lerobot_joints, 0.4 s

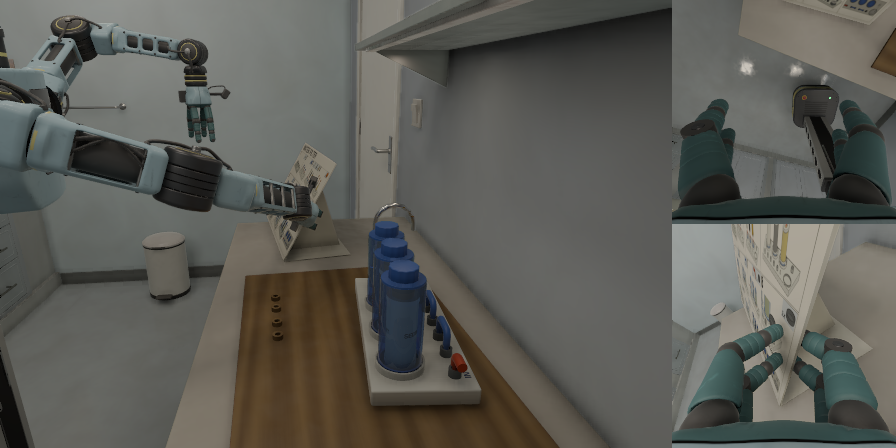R joints 70 11 -95 47 -25 23 -151, 659 72 121, 41 81 -42, 76 -56 -34, 0, tips 19 -7 130, 19 8 130, -19 7 131, -19 -8 131. L joints -23 130 27 103 -55 81 -62, 448 321 325, 0 0 -100, 0 -100 0, 112, tips 19 66 131, 19 -66 131, -19 -66 131, -19 66 131. Torso joints 751. Base. Camera 247 -970 470, 42 85 -32, 90 -44 0
{"right_j1.pos": 69.9, "right_j2.pos": 11.4, "right_j3.pos": -95.3, "right_j4.pos": 47.4, "right_j5.pos": -25.2, "right_j6.pos": 23.4, "right_j7.pos": -151.2, "right_grip.pos": 0, "right_thumb_x.pos": 18.5, "right_thumb_y.pos": -7.2, "right_thumb_z.pos": 129.8, "right_index_x.pos": 18.6, "right_index_y.pos": 7.6, "right_index_z.pos": 130.4, "right_middle_x.pos": -18.6, "right_middle_y.pos": 6.7, "right_middle_z.pos": 130.9, "right_ring_x.pos": -18.6, "right_ring_y.pos": -8.2, "right_ring_z.pos": 130.5, "left_j1.pos": -22.6, "left_j2.pos": 129.9, "left_j3.pos": 26.5, "left_j4.pos": 103.3, "left_j5.pos": -54.8, "left_j6.pos": 80.5, "left_j7.pos": -62.5, "left_grip.pos": 100, "left_thumb_x.pos": 18.6, "left_thumb_y.pos": 66.1, "left_thumb_z.pos": 131.0, "left_index_x.pos": 18.6, "left_index_y.pos": -66.1, "left_index_z.pos": 131.0, "left_middle_x.pos": -18.6, "left_middle_y.pos": -66.1, "left_middle_z.pos": 131.0, "left_ring_x.pos": -18.6, "left_ring_y.pos": 66.1, "left_ring_z.pos": 131.0, "t1.pos": 751.0, "forward.pos": 0.0, "left.pos": 0.0, "turn_left.pos": 0.0}

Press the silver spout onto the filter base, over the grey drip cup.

{"right_j1.pos": 69.8, "right_j2.pos": 19.4, "right_j3.pos": -95.2, "right_j4.pos": 56.4, "right_j5.pos": -26.0, "right_j6.pos": 23.2, "right_j7.pos": -151.5, "right_grip.pos": 0, "right_thumb_x.pos": 18.5, "right_thumb_y.pos": 3.4, "right_thumb_z.pos": 124.9, "right_index_x.pos": 18.6, "right_index_y.pos": -10.1, "right_index_z.pos": 120.4, "right_middle_x.pos": -18.6, "right_middle_y.pos": -12.6, "right_middle_z.pos": 120.5, "right_ring_x.pos": -18.6, "right_ring_y.pos": 10.4, "right_ring_z.pos": 120.6, "left_j1.pos": -22.6, "left_j2.pos": 129.8, "left_j3.pos": 26.5, "left_j4.pos": 103.3, "left_j5.pos": -54.8, "left_j6.pos": 80.5, "left_j7.pos": -62.5, "left_grip.pos": 100, "left_thumb_x.pos": 18.6, "left_thumb_y.pos": 66.1, "left_thumb_z.pos": 131.0, "left_index_x.pos": 18.6, "left_index_y.pos": -66.1, "left_index_z.pos": 131.0, "left_middle_x.pos": -18.6, "left_middle_y.pos": -66.1, "left_middle_z.pos": 131.0, "left_ring_x.pos": -18.6, "left_ring_y.pos": 66.1, "left_ring_z.pos": 131.0, "t1.pos": 751.0, "forward.pos": -0.1, "left.pos": -0.2, "turn_left.pos": 0.0}
